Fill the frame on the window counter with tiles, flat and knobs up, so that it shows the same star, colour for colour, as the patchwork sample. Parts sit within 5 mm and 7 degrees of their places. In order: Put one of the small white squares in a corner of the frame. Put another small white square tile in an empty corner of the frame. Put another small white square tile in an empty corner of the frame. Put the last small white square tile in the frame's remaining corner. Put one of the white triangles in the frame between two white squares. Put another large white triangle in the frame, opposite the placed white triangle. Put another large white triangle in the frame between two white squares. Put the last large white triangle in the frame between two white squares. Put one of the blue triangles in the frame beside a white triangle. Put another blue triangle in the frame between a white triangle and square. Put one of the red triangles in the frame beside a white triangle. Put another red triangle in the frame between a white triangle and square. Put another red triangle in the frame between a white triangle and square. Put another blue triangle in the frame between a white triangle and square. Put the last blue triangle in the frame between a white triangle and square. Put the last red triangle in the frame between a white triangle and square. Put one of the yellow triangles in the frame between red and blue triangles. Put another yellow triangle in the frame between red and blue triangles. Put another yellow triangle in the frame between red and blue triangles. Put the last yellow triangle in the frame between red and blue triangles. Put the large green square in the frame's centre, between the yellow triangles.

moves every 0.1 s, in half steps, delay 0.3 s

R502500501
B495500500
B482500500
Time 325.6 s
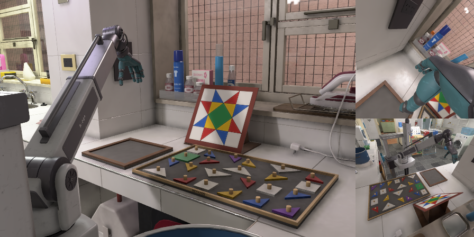C512 R443533609500600500544500590093t515490622i521603619m504605623r487605619l472601598e430495562

B467500500
B459500500
B460500500
B470500500
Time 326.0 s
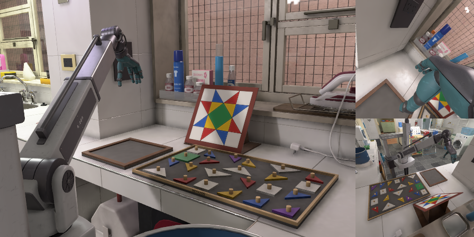C512 R439533602500600499544500590093t515490622i521603619m504605623r487605619l472601598e426495555

B485500500
hold
hold
hold
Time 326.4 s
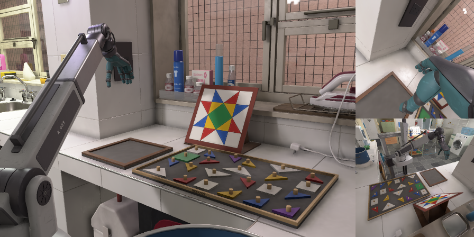C512 R433532589500600500544500590093t515490622i521603619m504605623r487605619l472601598e421496543

hold
hold
hold
hold
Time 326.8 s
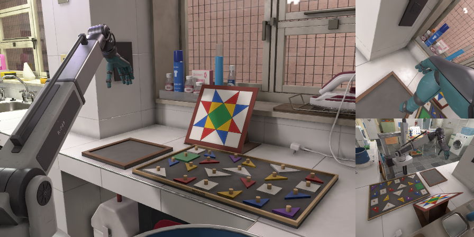C512 R433533590500600500544500590093t515490622i521603619m504605623r487605619l472601598e420495543

Rr500499500
Ri501500500m501500500r500485503l500495503
Ri502500500r500456498l502473507
Ri502500500m502500500r503436474l506447497
Rr504447459l509443475
Rr503474467l508462467
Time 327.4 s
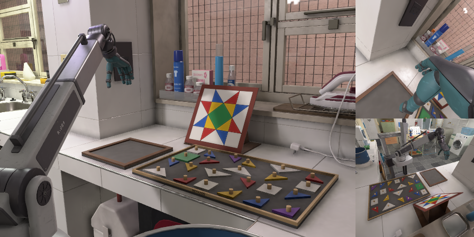C512 R433533590500600500544500590093t515490622i522603619m505605623r487585623l472592603e421495543

Rr501492481l504485479
Rr500498494l502497493
R504500499t500502500i500499500m500499500r500499495l502498495
R511500493t500505500i500496501m500495500
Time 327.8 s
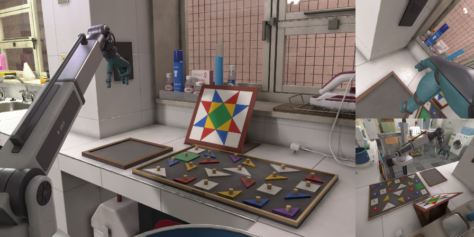C512 R433533590500600500544500590093t515490622i523603619m506605623r491533583l480534576e421495543

R522502484500498500500t500508500i500493502m500492500
R537506468t500510500i500491503m500490500l501500499
R550510455500496500500t500510500i500492502m500489500
R564516443500494500500t500511500i500491502m500489500
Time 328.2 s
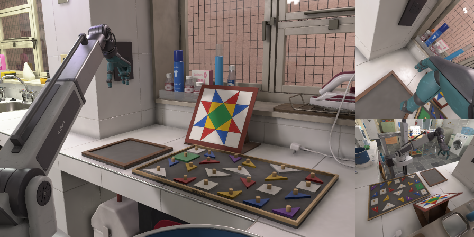C512 R435533588500600500544500590089t515495622i523599620m506600623r491532578l481532571e422496541

R573522433500494500500t500511500i500491501m500489500
R575528427500494500500t500509500i500490501m500489500
R576530425t500506500i500490500m500489500
R576534425497496501500t500505500i500490500m500489500
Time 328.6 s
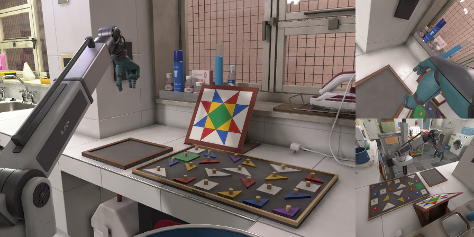C512 R448536576500600500540499591063t515509622i523588623m506586623r491532578l481532571e434500529

R571536428497494501500t500505500i500492500m500490500
R556532440498494499500t500506500i500491500m500495500
R544526453t500507500i500493500m500495500
R537522461498498499500t500507500i500493500m500496500
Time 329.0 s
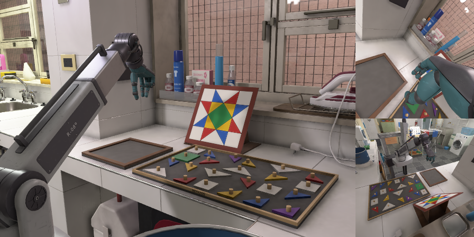C512 R464544559499600500537500593042t515516622i523575623m506572623r491532578l481532571e448507514

R537522463500498500500t500508500
R535524463500498500500t500505500
R535524461498496499500t500501500m500499500
R535524461t500502500
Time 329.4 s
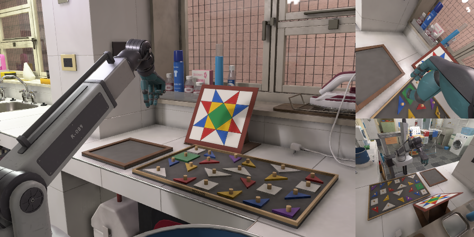C512 R473549549500600500534500594027t515525622i523567623m506567623r491532578l481532571e455512504

R535524461500498500500
R533526460500498500500
R533526462
R533526462498496499500
